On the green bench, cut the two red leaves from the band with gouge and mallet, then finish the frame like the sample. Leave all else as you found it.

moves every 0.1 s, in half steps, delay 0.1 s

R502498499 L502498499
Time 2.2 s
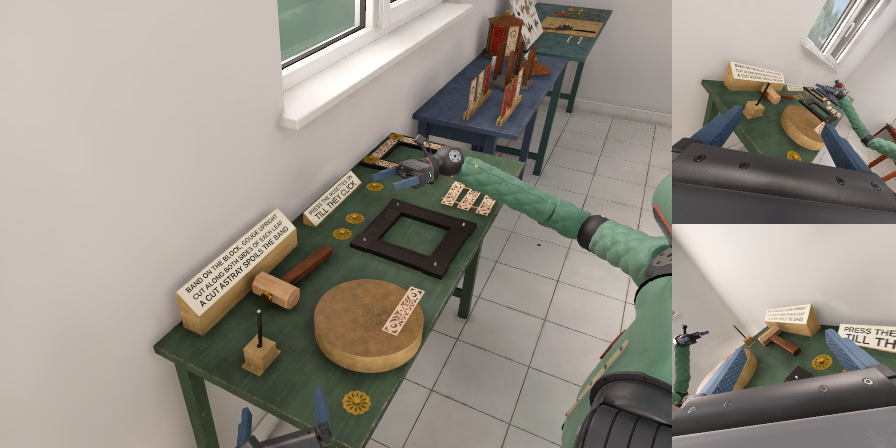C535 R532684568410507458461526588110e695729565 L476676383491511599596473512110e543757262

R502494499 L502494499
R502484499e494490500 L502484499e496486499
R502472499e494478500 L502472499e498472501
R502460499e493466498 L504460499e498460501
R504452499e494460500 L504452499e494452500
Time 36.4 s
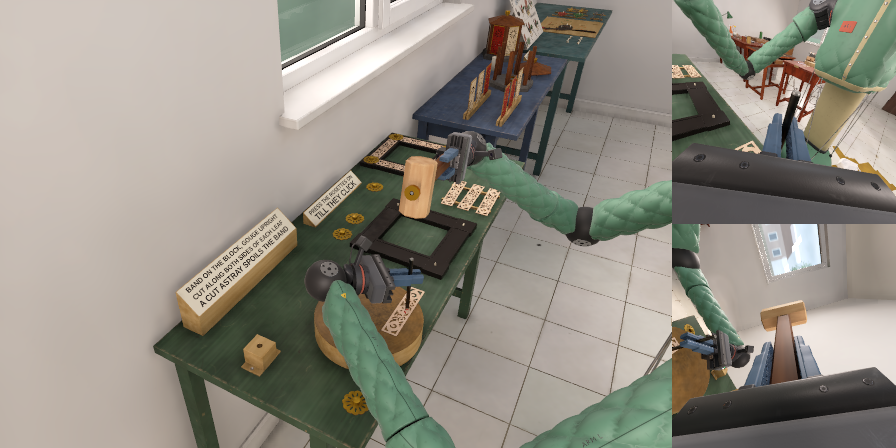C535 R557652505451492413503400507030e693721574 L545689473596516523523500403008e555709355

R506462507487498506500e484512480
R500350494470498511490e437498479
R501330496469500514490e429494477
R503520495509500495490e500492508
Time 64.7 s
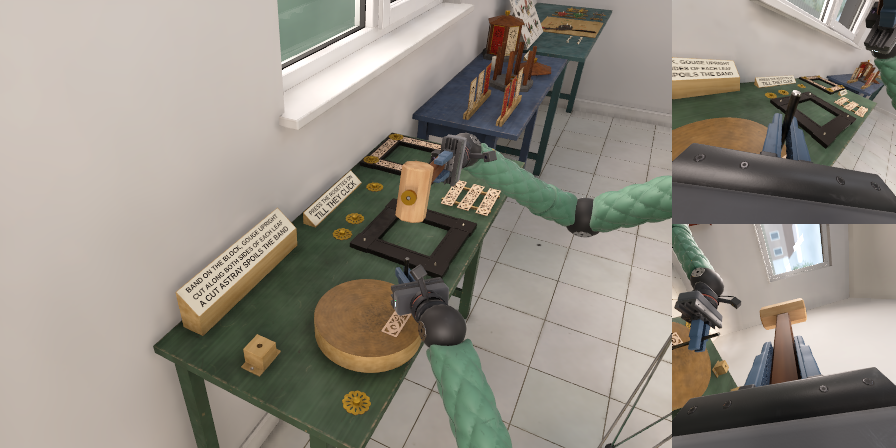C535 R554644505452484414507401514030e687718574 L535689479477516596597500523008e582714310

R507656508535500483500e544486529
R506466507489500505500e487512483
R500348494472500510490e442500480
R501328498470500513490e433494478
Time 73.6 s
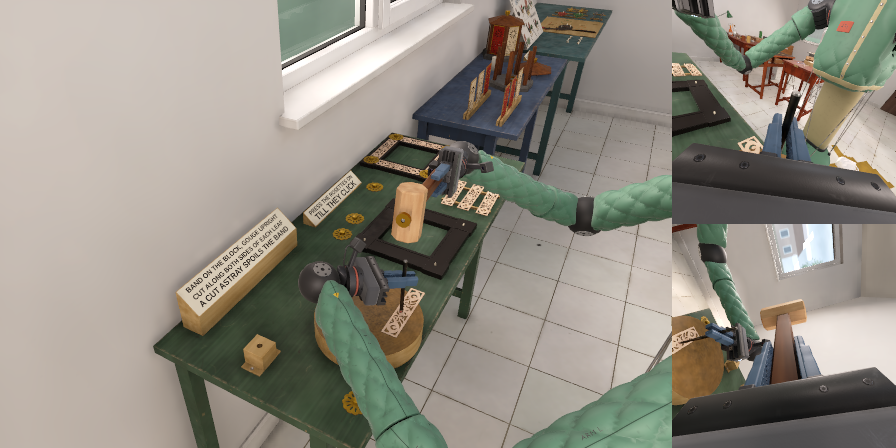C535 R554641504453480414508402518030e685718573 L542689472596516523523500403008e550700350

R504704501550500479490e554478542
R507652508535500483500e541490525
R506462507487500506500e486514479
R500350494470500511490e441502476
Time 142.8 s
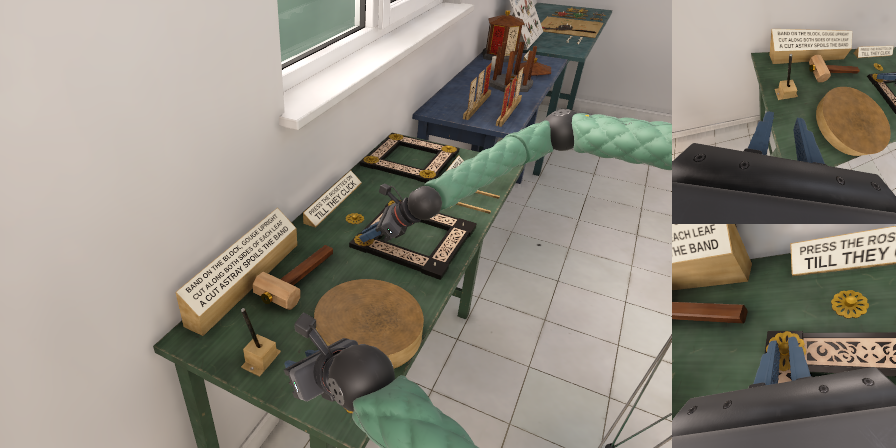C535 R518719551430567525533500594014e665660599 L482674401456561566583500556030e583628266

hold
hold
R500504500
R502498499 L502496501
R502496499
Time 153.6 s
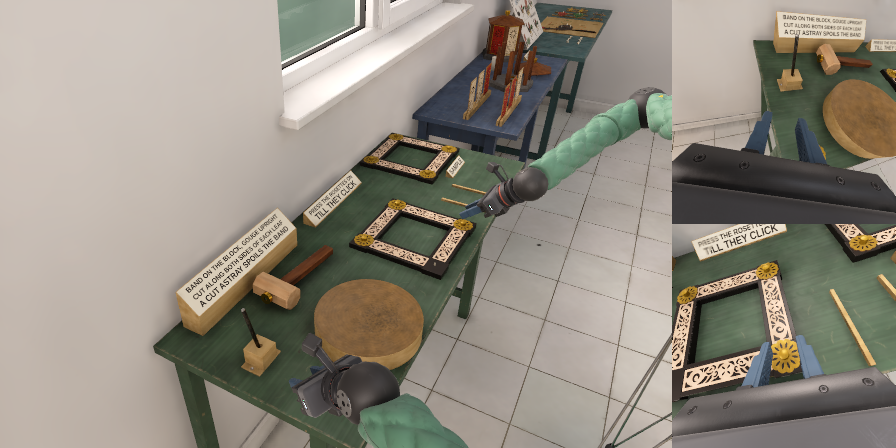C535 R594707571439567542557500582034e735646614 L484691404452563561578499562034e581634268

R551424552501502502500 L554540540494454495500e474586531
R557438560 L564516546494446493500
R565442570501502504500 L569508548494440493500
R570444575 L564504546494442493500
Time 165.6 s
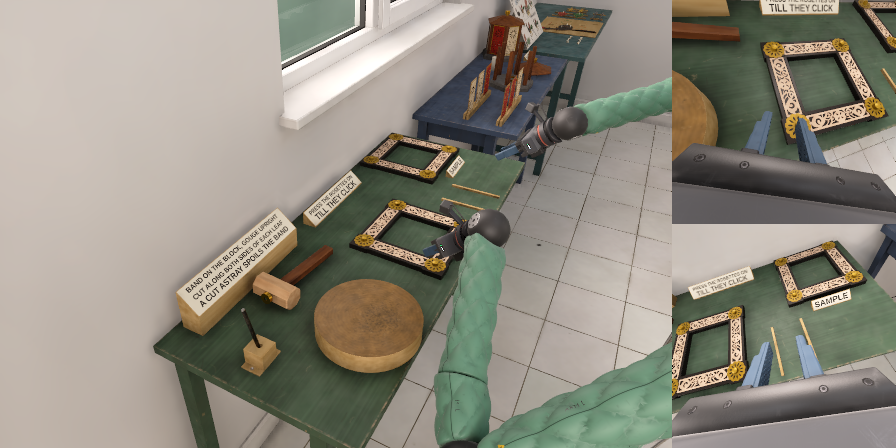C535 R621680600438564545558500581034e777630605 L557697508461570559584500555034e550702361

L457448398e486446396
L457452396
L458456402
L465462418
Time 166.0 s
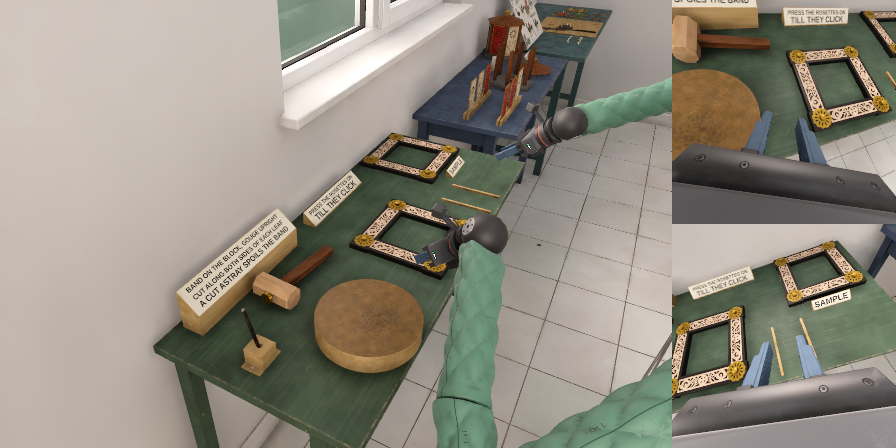C535 R621680600438564545558500581034e777630605 L548688487461570559584500555034e548691338

L473470437
L484480459
L491488476
hold
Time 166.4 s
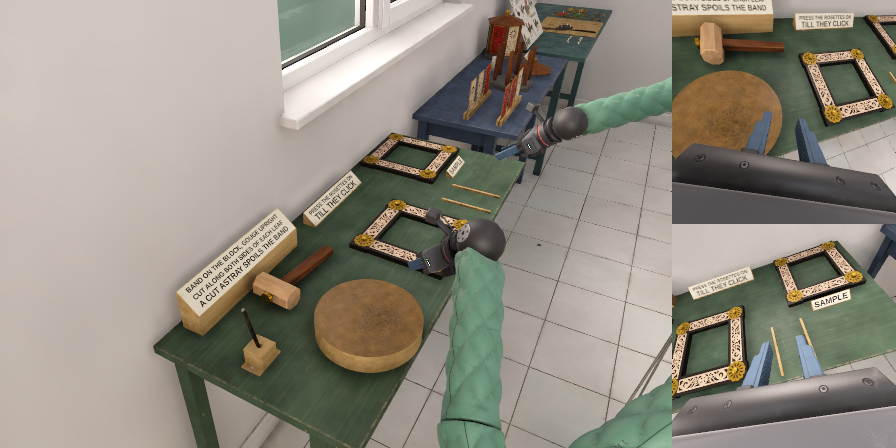C535 R621680600438564545558500581034e777630605 L544684478461570559584500555034e549686328

hold
hold
hold
hold
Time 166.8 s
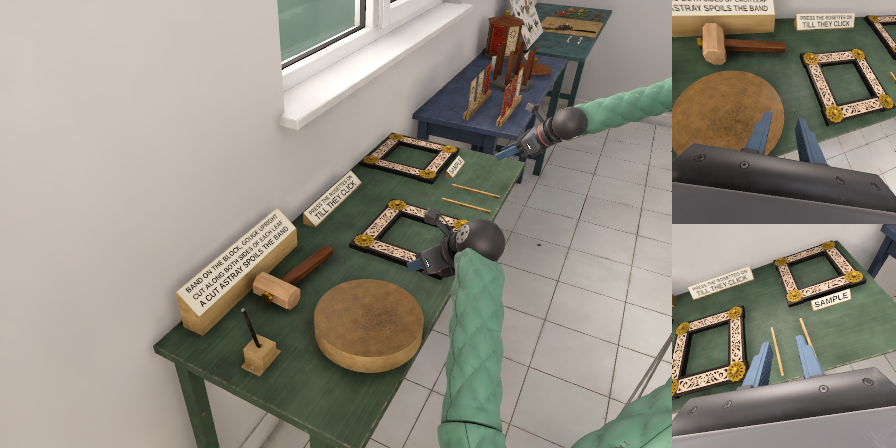C535 R621680600438564545558500581034e777630605 L544683478461570559584500555034e549686327

hold
hold
hold
hold
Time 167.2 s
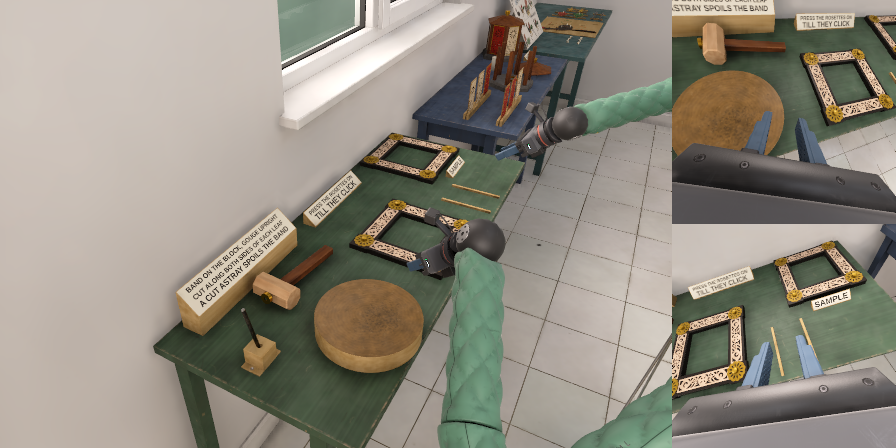C535 R621680600438564545558500581034e777630605 L544683478461570559584500555034e549686327

done
